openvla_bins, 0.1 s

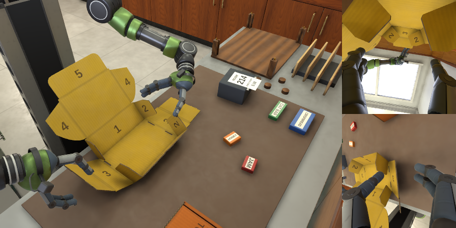R -226 173 664, 56 47 68, -51 84 -16, 60, tips 0 -39 146, 12 39 147, -12 38 146. L -37 -41 921, -65 67 -35, 75 50 -44, 126, tips 0 74 146, 12 -73 147, -12 -73 147. Base. Camera 733, 0 -73 -68

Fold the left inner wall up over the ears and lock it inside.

128 128 128 128 128 128 123 128 128 128 128 128 128 128 128 128 128 130 131 128 125 125 255 128 128 128 128 128 128 128 128 128 128 128 128
